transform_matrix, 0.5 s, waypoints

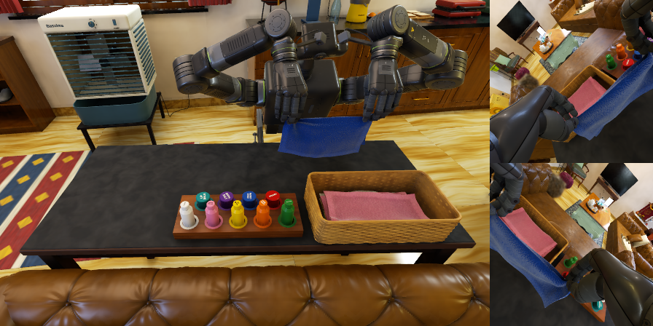R 536 -104 230, 0 0 -100, 99 17 0, 0, tips 13 47 122, 18 58 126, 3 58 126, -13 50 122, -28 52 109. L 538 95 232, 0 0 -100, -98 18 0, 0, tips 17 -45 121, 21 -61 126, 3 -56 125, -13 -51 122, -28 -53 109. Base. Camera 1140 -238 572, -77 0 -64, 2 100 -2
right matrix: -0.167 0.986 0.001 0.536 0.986 0.167 -0.004 -0.104 -0.004 0.001 -1.000 0.230; gripper: 0.000; thumb: 0.013 0.047 0.122; index: 0.018 0.058 0.126; middle: 0.003 0.058 0.126; ring: -0.013 0.050 0.122; little: -0.028 0.052 0.109
left matrix: -0.179 -0.984 0.000 0.538 -0.984 0.179 -0.002 0.095 0.002 -0.001 -1.000 0.232; gripper: 0.000; thumb: 0.017 -0.045 0.121; index: 0.021 -0.061 0.126; middle: 0.003 -0.056 0.125; ring: -0.013 -0.051 0.122; little: -0.028 -0.053 0.109
base: 0.000 0.000 0.000

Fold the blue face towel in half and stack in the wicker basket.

right matrix: -0.168 0.986 0.002 0.536 0.986 0.168 -0.003 -0.104 -0.003 0.001 -1.000 0.231; thumb: 0.019 0.072 0.108; index: 0.020 0.037 0.117; middle: 0.005 0.047 0.121; ring: -0.013 0.051 0.122
left matrix: -0.178 -0.984 0.000 0.538 -0.984 0.178 -0.001 0.095 0.001 -0.001 -1.000 0.232; thumb: 0.020 -0.070 0.108; index: 0.020 -0.038 0.117; middle: 0.004 -0.047 0.121
base: 0.005 0.084 0.001
